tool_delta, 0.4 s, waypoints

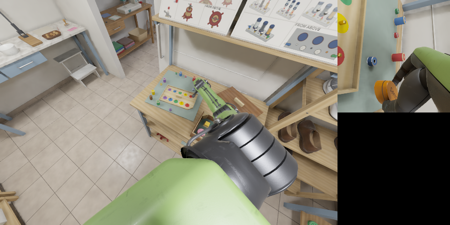R 264 675 663, 59 76 28, -43 0 90, 17, tips 15 22 124, 15 66 125, 7 44 64, -10 42 57. Base. Camera 1599, 0 85 53, 100 0 0

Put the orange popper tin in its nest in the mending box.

R525454445496497490485t501512497i502489497m500501499r500502499 B500500500
